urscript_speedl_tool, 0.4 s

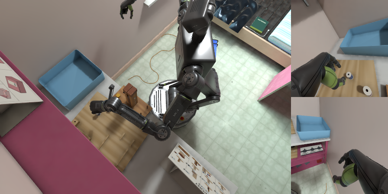R -131 1056 1046, 3 94 -35, -100 2 -3, 27, tips 15 18 125, 15 76 125, 6 44 74, -10 40 66, -21 39 60. L -286 1087 354, -12 98 16, 99 12 1, 20, tips 15 -22 124, 16 -71 125, 6 -44 73, -10 -40 65, -21 -39 59. Base. Camera 1261, 1 93 36, 100 -1 0

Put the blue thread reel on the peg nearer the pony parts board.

speedl(in_tool([0.000, 0.001, 0.000, 0.00, 0.00, 0.00]), a=5) # right
rq_move(183) # right
set_thumb([0.000, 0.000, 0.000]) # right
set_index([0.000, 0.000, 0.000]) # right
set_middle([0.000, 0.000, 0.000]) # right
set_ring([0.000, 0.000, 0.000]) # right
set_little([0.000, 0.000, 0.000]) # right
speedl(in_tool([-0.035, -0.048, 0.183, -0.16, 0.33, -0.35]), a=5) # left
rq_move(181) # left
set_thumb([0.000, 0.020, 0.003]) # left
set_index([-0.001, -0.021, 0.003]) # left
set_middle([0.000, 0.000, 0.003]) # left
set_ring([0.000, 0.001, 0.003]) # left
set_little([0.000, 0.000, 0.000]) # left
set_base([0.000, 0.000, 0.000])
